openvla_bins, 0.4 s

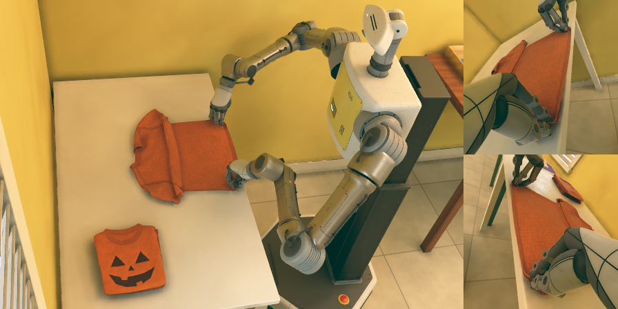R -47 -134 2280, -13 70 70, -37 62 -69, 0, tips 17 43 135, 26 54 136, 9 55 136, -11 51 132. L 22 103 2071, -14 65 74, 73 58 -37, 0, tips 17 -41 135, 27 -55 136, 3 -53 135, -12 -51 131. Base. Camera 2365, 12 -68 -72

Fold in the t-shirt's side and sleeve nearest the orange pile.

127 110 108 123 131 134 1 128 128 128 128 128 128 128 128 128 128 128 128 128 109 107 131 120 125 0 128 128 128 128 128 128 128 128 128 128 128 128 128 128 128
